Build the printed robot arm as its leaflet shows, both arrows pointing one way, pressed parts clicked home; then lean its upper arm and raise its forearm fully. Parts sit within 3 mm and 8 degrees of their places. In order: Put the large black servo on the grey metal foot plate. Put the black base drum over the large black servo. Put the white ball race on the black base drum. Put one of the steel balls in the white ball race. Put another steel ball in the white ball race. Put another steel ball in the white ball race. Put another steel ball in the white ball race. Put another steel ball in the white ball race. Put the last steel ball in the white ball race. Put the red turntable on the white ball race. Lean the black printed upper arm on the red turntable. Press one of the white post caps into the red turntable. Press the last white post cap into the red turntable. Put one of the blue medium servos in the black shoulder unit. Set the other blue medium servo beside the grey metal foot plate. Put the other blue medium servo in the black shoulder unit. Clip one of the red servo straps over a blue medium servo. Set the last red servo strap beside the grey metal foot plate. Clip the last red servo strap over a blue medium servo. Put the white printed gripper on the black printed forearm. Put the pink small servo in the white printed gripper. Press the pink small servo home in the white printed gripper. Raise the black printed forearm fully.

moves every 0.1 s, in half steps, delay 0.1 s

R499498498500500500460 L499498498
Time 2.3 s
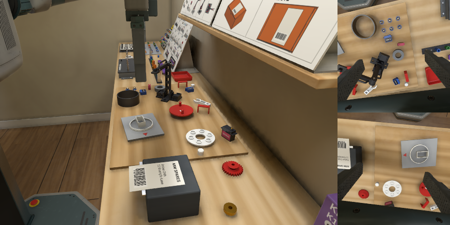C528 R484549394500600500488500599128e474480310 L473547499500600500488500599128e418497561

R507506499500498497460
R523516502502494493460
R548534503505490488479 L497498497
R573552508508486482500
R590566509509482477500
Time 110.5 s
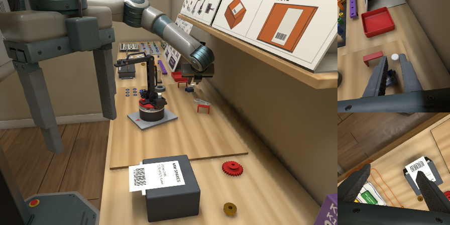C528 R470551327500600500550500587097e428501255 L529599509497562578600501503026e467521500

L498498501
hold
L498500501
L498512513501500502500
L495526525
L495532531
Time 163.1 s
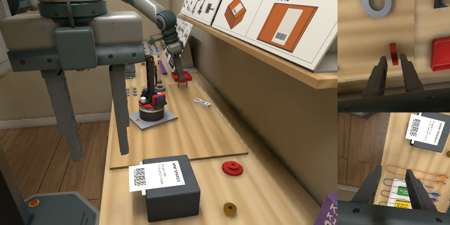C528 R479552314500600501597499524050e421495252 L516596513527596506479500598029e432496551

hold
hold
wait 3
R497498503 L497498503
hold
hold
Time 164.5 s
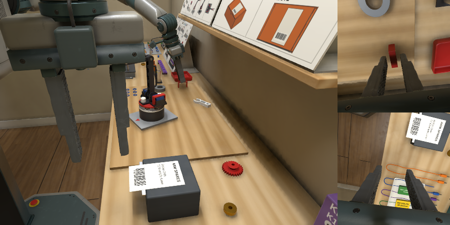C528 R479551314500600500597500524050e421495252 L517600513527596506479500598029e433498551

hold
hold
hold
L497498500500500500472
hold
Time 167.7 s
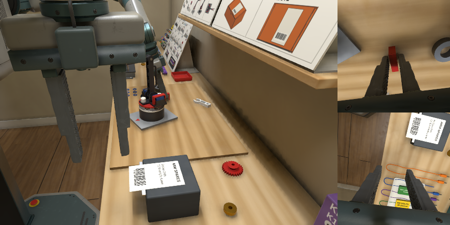C528 R480552314500600500597500524050e422496252 L496603477528596506478500598021e444499541

L489458499500508500500
L490462498500520500500
L494476500500534500500e485478513
L498488501500542500500
L500496503500546500538
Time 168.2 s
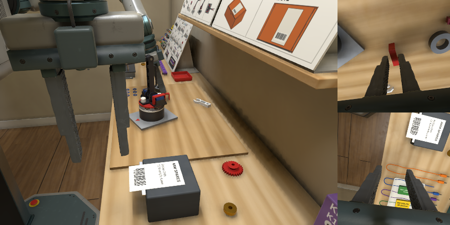C528 R479551314500600500597500524050e422495252 L495597477528596503491500600021e442495543

L500500503500546500500
L500500503500546500500
L500498503500546500500
L498498501500548500500e488490510
L500498500500548500500
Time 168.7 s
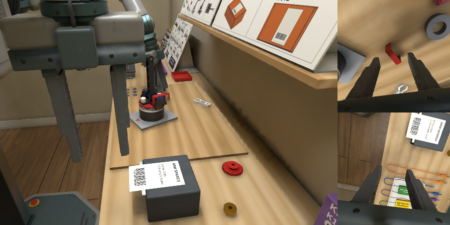C528 R480552314500600500597500524050e422495252 L495597477527596493525500597059e438494546

L500498500500546500500
L498498501500546500500e488516513
L500498503500546500500
L498498504500546500500
L500498503500546500500
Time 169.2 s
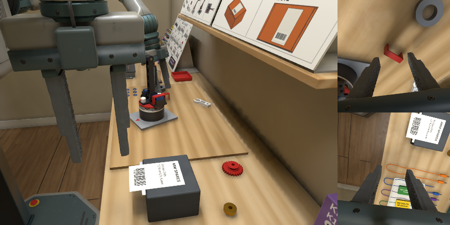C528 R480552314500600500597500524050e421495252 L496597477523596484557500582059e435494549

L498498501500548500500
L498500501500548500500
L497500503500548500500
L497500503500546500500
L498498504500546500500
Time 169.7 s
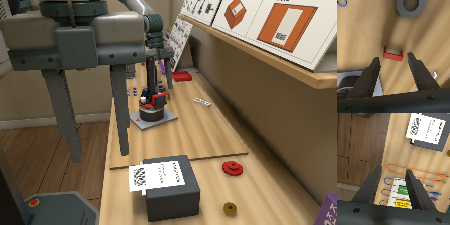C528 R480552314500600500597500524050e421495252 L496597477516596478582500558059e434495550

L498498504500546500500
L498498504500546500500
L495498504500542500500
L497498503500534500500
L497498503500522500500
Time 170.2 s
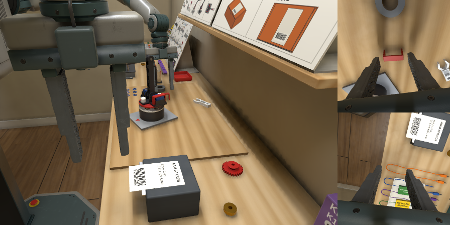C528 R480552314500600500597500524050e421495252 L496597478507596474596500528059e434498550

L498500501499512498500
hold
hold
hold
L497508497502498499500e509500492
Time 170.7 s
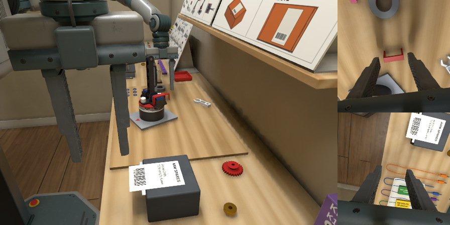C528 R480552314500600500597500524050e421495252 L496597478506596473598500520059e434499550

L499520493e515502487
L499530490
L501534492500498500500
L499530493
L500522494
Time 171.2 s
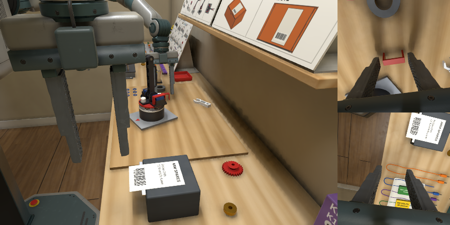C528 R480552314500600500597500524050e421495252 L496602477506596473598500522059e436500548

L499512496
L499504498
hold
hold
L498498501500500500473
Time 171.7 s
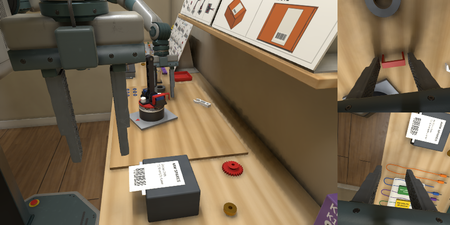C528 R480552314500600500597500524050e421495252 L496605476506596473598500522059e437502548

hold
hold
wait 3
L496480498
L493460492500496500500
L482436473500490500500
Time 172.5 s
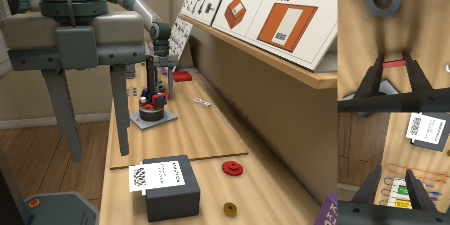C528 R480552314500600500597500524050e421495252 L496604476506596473598500522045e437502548

L472424450500482500500e502450493
L460416429500474500500e511438480
L456412419500470500500
L453412416500468500500
L452414414498468501500
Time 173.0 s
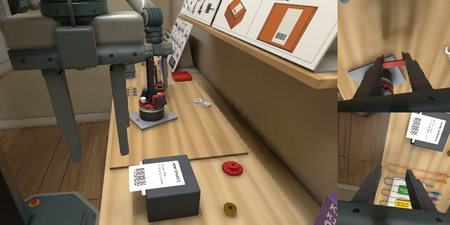C528 R479552314500600500597500524050e421495252 L491589465511596475594499535045e437491546

L452422414498468501500
L458436418498472501500
L473476439500480503500
L488512462e529498467
L498526486
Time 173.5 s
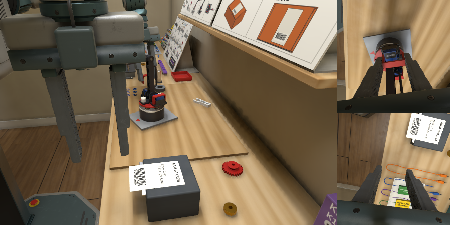C528 R479552314500600500597500524050e422495252 L482574448516596478584499555045e443479537

L500518497
hold
hold
hold
L498504501500500497500
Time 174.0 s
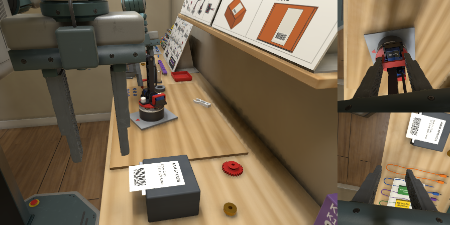C528 R480552314500600500597500524050e422495252 L482578446515596478583500556045e445481535

L500510503497500497500
L498522501
L498528501
L498530501
L498526501
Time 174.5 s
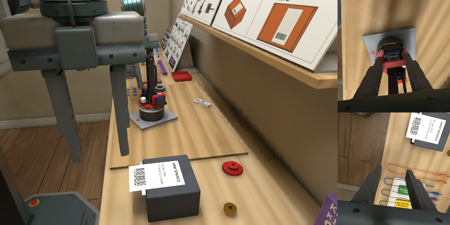C528 R480552314500600500597500524050e421495252 L482581446516596477583500556045e445483535

L498522501
L497520503
L498512501
hold
hold
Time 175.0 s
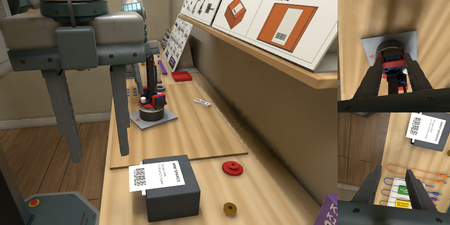C528 R480552314500600500597500524050e421495252 L482586446516596477583500556045e447486535

L498508501
L498512501
L500518500502500499500
L500522500
hold
hold
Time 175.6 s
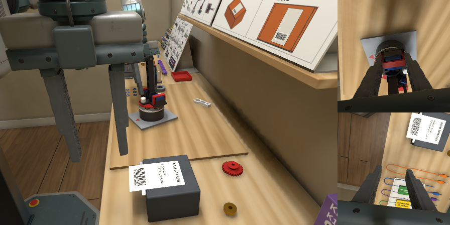C528 R479551314500600500597500524050e422495252 L482586446517596477583499556045e447487535

L498510501
L498500501500500500500
L497494503
L497492503
hold
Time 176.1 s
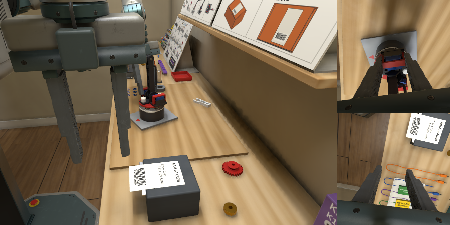C528 R480552314500600500597500524050e422495252 L482586446516596477583499556045e447487535

L497492500
hold
hold
L497492500499500498510
L498492501499500498506e498494501
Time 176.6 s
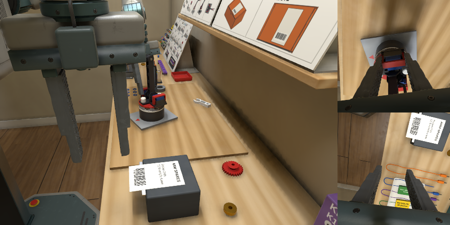C528 R480552314500600500597500524050e421495252 L482586446516596478583499556045e447487535

Le498496501
hold
L497498503
L495484507
L492466509
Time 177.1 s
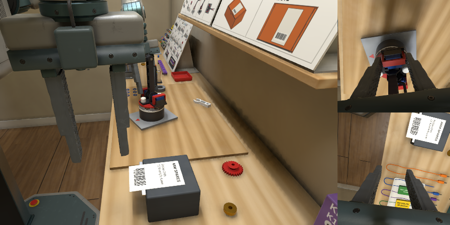C528 R480552314500600500597500524050e421495252 L482585446516596477583499556051e447486535

L493456514499500498500
L502460517
L521474524496500498500e480492520
L543488531495498497484e483502520
L561498537492496494500e483514523
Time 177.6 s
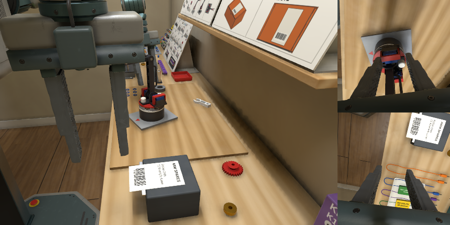C528 R479552314500600500597500524050e421495252 L484577449517596476583499556050e443482538

L572506540491496492500e486524523
L585518540486494491500e488538523
L595530536484494488500e493552522
L607540534480492483500e499562514
L611546533479490481500
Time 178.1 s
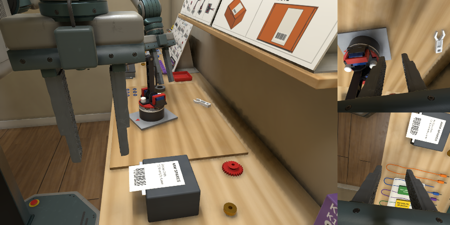C528 R479551314500600500597500524050e421495252 L501581457524592468581499559035e440487543

L615546535477490480500
L615546535479490481500
L612544535479490481500e510576496
L607542532480490483500e511572491
L586538523483492486500
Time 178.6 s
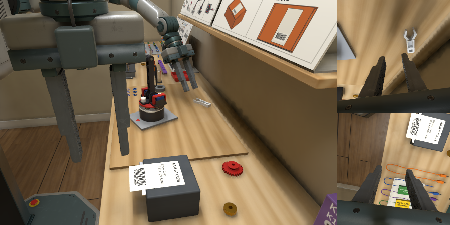C528 R480551314500600500597500524050e421495252 L526591464537582457577500564035e440503545

L563534511488494489500
L541534496
L529532485
L517522486
hold
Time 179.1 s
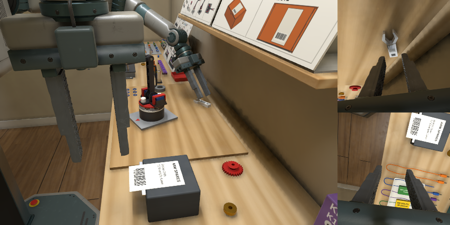C528 R479552314500600500597500524050e421494252 L538599465542577452575500566035e443514541

hold
L497498500499500498500
hold
hold
Re505510503 L505512490
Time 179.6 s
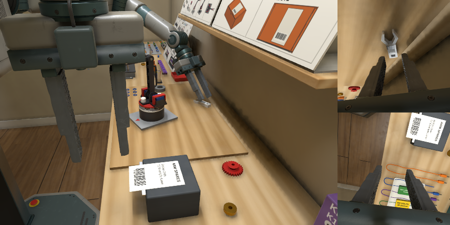C528 R479551314500600500597500524050e421494252 L539600464543577452575500566035e444515540

L511524482
L514530477
L514522483
L506514489
hold
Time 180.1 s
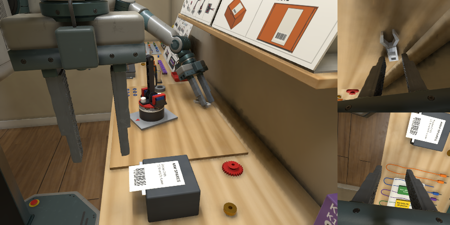C528 R480552314500600500597500524050e421496252 L541605460543577452575500566035e447519537

hold
hold
L498498501499500498474
hold
hold
hold
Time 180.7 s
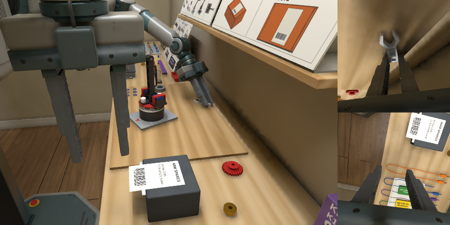C528 R480552314500600500597500524050e421496252 L542605460543576452575500566019e447520536

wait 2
L489494509
L482488519
L477482523
L478480517500498500500
L481480509
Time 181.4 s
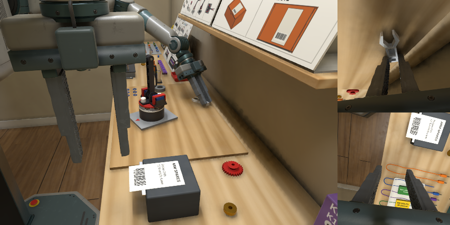C528 R480552314500600500597500524050e421496252 L540604462543576452575500567019e445519539

L483480502500494500500
L485476495501492502500e503466500
L481468487501488502500e504458499
L476452476503482500500e500466503
L468442467503476500500e494488505
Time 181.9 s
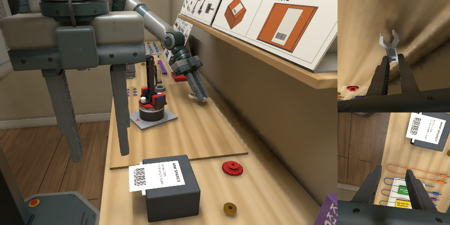C528 R480551314500600500597500524050e421495252 L536599463545576454571500570019e444513541

Re504500502 L463428458504470499500e495494504
L458412452504464499500
L453404446504458499500
L450392443504454499500
L448390440506452500500
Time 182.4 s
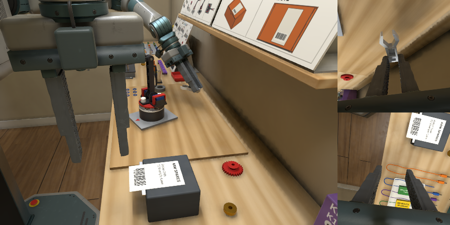C528 R479552314500600500597500524050e421496252 L528584454554578468554497584019e443509542

L445392439506454500500e555440429
L445392439507454499500e560432416
L443394441507454499500e561424402
L443398444506456500500e555424396
L450410451506460500500e547426398
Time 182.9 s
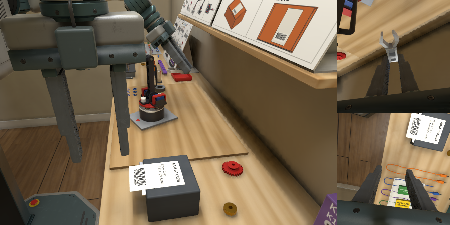C528 R480552314500600500597500524050e422495252 L518561441562578491523493597019e454497528

L456426461504468502500
L462448472504476502500
L467462481503480500500
L468474485500484500500
L467478486500484500500
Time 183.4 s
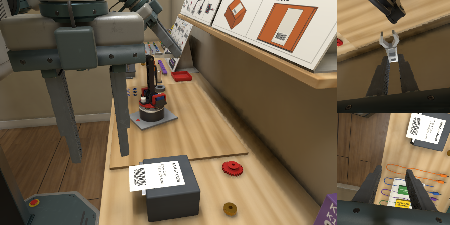C528 R480552314500600500597500524050e422495252 L509546432563578508500490600019e461485511

L463482487500486500500
L457484487499484498500
L443488486497480497500e512482455
L423490485497474497500e507452438
L397490479496466495500e499412411
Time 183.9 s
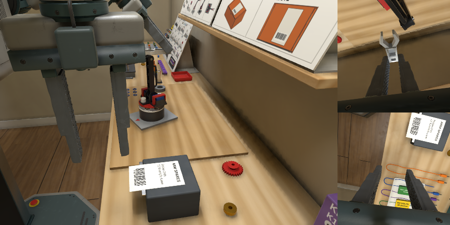C528 R480552314500600500597500524050e422495252 L501543429562577515487491599019e463482504

L377488474495460497500e485380386
L364488472493458495500e470362367
L367488475495458497500e461372364
L378490479495460497500e465406377
L401492483494466500500e464432401
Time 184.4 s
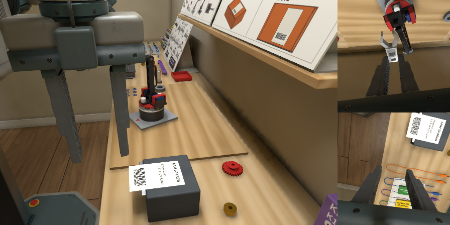C528 R479552313500600500597500524050e422495252 L477541423560575528461496592019e459458480

L433496490496476501500e469452431
L459500496497486500500e476464457
L476504500498492501500e489484475
L486508502498494501500
L495510504
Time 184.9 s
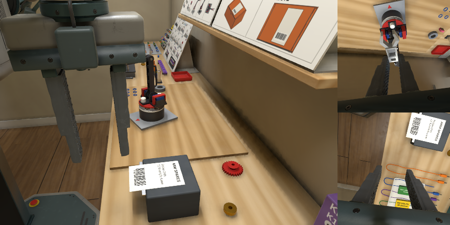C528 R480552314500600500597500524050e422495252 L463540421555575536446499584019e453447465

L504516507
L510522512
L513524515499500498500
hold
hold
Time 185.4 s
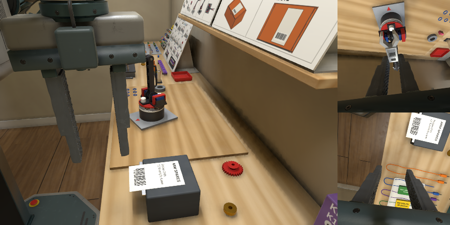C528 R480552314500600500597500524050e422495252 L464544422554576537445499583019e455449465

L498500501
hold
hold
L500498503498498501500
L501500504498498504500
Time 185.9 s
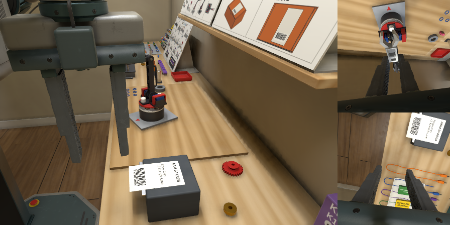C528 R479552314500600500597500524050e422495252 L464545423554576536445500583019e455450465

L501506504
L500514503
L500520503
L500522503
L500516503
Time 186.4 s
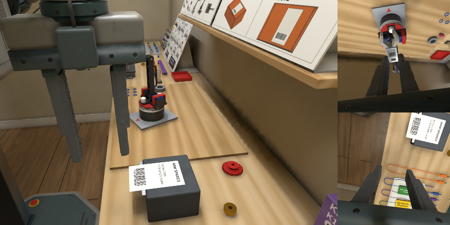C528 R480552314500600500597500524050e422495252 L465547423553577536444499583019e456452466

hold
hold
L497500503
hold
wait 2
L496498501500500500510
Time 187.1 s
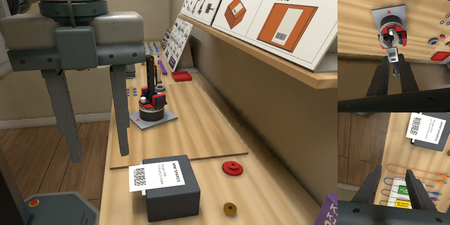C528 R480552314500600500597500524050e422495252 L465549423553577536444499583019e457453466

L496498501500500500506
hold
hold
L497496500
L488484495
L479466491498500501500
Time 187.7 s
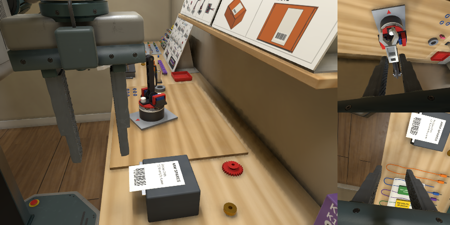C528 R480552314500600500597500524050e422495252 L465549423552577536444499583025e457453465

L476440503497504505500
L480426523496508511500
L495454558493514517500
L507500587493516522520
L515546603491516523500
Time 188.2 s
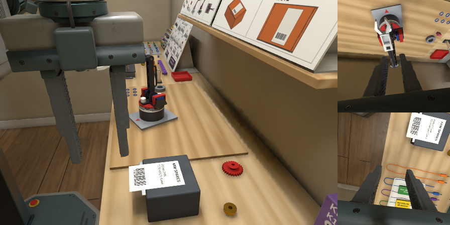C528 R479552313500600501597500524050e422495252 L462539425550580533448498585025e453447475

L518568606493516522500
L519576601493516522500
L516578600494516521500
L516578600491516521500e465586652
L515578603491516521500
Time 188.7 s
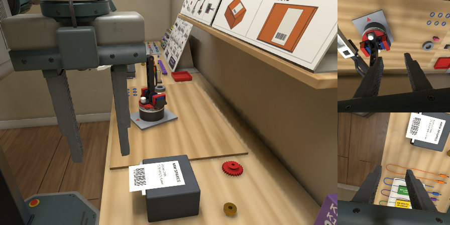C528 R480552314500600500597500524050e422496252 L466552446539590522459495591045e453462510

L517578605491516521500
L517578605493516519500
L518578603493516519500
L517576602493516519500
L518576603493516519500e424562587
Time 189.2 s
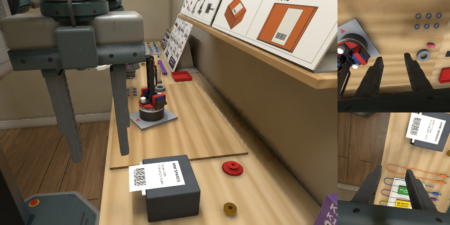C528 R480552314500600500597500524050e421495252 L470569468526596512471495596045e440480540

L518576603493516519500e430554572
L518576603493516519500
L518576603493516519500
L515574603494516521500
L516572600493516519500
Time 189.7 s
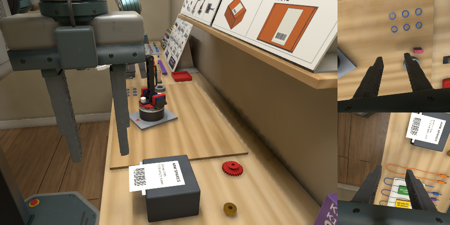C528 R479551314500600500597500524050e422496252 L474585490512599505483497599045e425492556

L514560583495514515500
L510546563496510511500
L505524536498506507500e497506503
hold
hold
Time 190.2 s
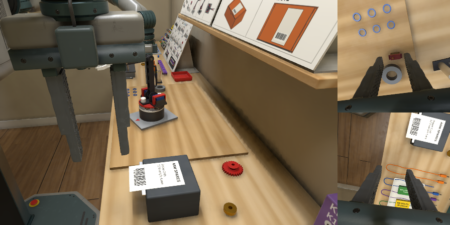C528 R480551314500600500597500524050e422496252 L477598507500600500493500600045e419499561

hold
hold
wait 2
L500500500
hold
hold
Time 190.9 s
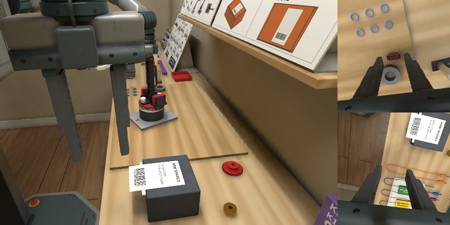C528 R480551314500600500597500524050e422496252 L477598507500600500493500600045e419498561

hold
L499516498
L500530500502500499500
L500540500
L500534500
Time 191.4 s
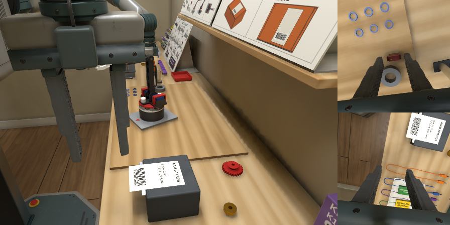C528 R479551314500600500597500524050e422496252 L478601507500600500493500600045e420500560

L499520498
L497508500
hold
hold
L497498500500500500473
